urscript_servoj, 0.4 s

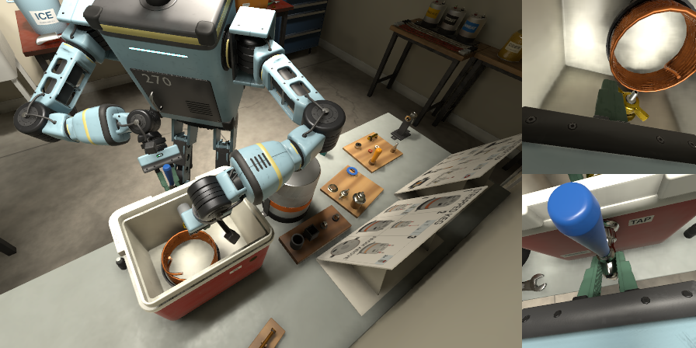R joints 80 16 -88 121 25 -77 59, 389 88 913, 49 47 -73, 71 -71 2, 21. L joints 102 46 -93 93 101 -80 -89, 480 221 910, -20 -21 -96, 71 -70 1, 0. Torso joints 458. Base. Camera 799 401 1542, -64 -8 -76, -19 98 6
servoj([1.3968, 0.2731, -1.5441, 2.1196, 0.4296, -1.3435, 1.0278]) # right
rq_move(206) # right
servoj([1.7785, 0.8015, -1.6237, 1.6276, 1.7596, -1.4027, -1.5617]) # left
rq_move(255) # left
set_torso([0.458])
set_base([0.000, 0.000, 0.0000])

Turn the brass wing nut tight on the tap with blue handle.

servoj([1.3970, 0.2737, -1.5440, 2.1186, 0.4306, -1.3411, 1.0263]) # right
rq_move(254) # right
servoj([1.7642, 0.8051, -1.6239, 1.6270, 1.7520, -1.3866, -1.5725]) # left
set_base([0.000, 0.000, 0.0001])
